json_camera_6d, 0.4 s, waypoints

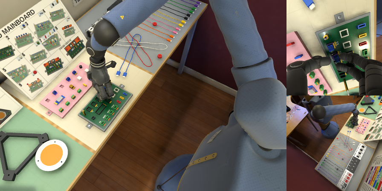R -199 -11 993, -10 64 76, 59 66 -47, 18, tips 0 -20 158, 15 24 160, -15 16 159. Base. Camera 1618, 3 -52 -85
{"arm": {"position": [-0.199, -0.011, 0.993], "rotation": [0.805, -0.400, 0.438, 0.585, 0.658, -0.475], "gripper": 0.018, "thumb": [0.000, -0.020, 0.158], "index": [0.015, 0.024, 0.160], "middle": [-0.015, 0.016, 0.159]}, "base": [0.000, 0.000, 0.000]}

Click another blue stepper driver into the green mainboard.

{"arm": {"position": [-0.198, -0.015, 0.986], "rotation": [0.805, -0.399, 0.439, 0.585, 0.658, -0.474], "gripper": 0.017, "thumb": [0.000, -0.020, 0.158], "index": [0.015, 0.019, 0.160], "middle": [-0.015, 0.018, 0.160]}, "base": [0.000, 0.000, 0.000]}
